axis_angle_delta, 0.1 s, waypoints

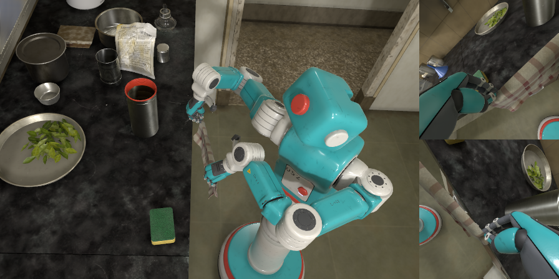R 119 -341 127, -33 30 -90, 73 -52 -44, 0, tips 7 35 78, 12 36 82, 2 39 83, -8 33 80, -18 33 72. L 231 -177 128, -20 -11 -97, -81 57 10, 0, tips 11 -34 78, 14 -37 82, 2 -37 82, -8 -33 80, -19 -34 72. Camera 657 142 1004, -46 -38 -80, -70 71 7

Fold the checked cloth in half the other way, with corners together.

right position: 0.1 0.0 0.0; rotation: -0.78 -0.59 -0.19 0.2; thumb: 0.6 1.2 -0.7; index: 0.1 -1.2 -0.5; middle: 0.1 -0.8 -0.4; ring: 0.0 0.0 0.0; little: 0.0 0.1 0.0
left position: 0.1 -0.1 0.0; gripper: 0.0; thumb: 0.1 -0.2 -0.1; index: 0.0 0.5 -0.2; middle: 0.0 0.1 -0.1; ring: 0.0 -0.1 0.0; little: 0.0 -0.1 0.0
